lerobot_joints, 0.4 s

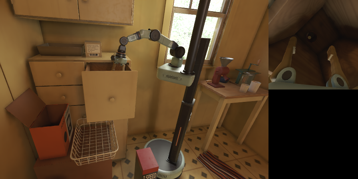R joints -45 56 55 6 58 143, 357 322 1046, 7 19 -98, 98 -19 4, 95. Torso joints 851. Camera -163 990 1326, 45 -79 -41, -85 -52 6
{"j1.pos": -44.9, "j2.pos": 55.6, "j3.pos": 55.4, "j4.pos": 5.7, "j5.pos": 58.4, "j6.pos": 142.8, "grip.pos": 95, "t1.pos": 850.7}

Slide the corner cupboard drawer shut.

{"j1.pos": -58.9, "j2.pos": 45.1, "j3.pos": 51.8, "j4.pos": -9.3, "j5.pos": 71.8, "j6.pos": 143.1, "grip.pos": 60, "t1.pos": 850.7}
